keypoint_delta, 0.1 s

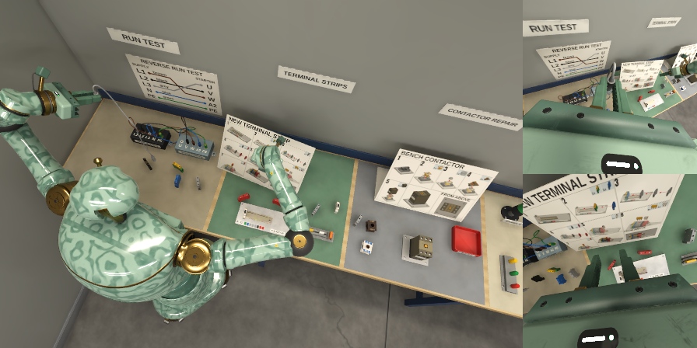R 60 1102 556, 2 93 38, 93 13 -35, 34. L -483 783 611, 60 53 60, 70 -1 -71, 12. Base. Camera 1415, 3 91 42, 100 -4 0

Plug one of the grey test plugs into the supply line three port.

R500500500 L479507503478501525491501505 B500500500
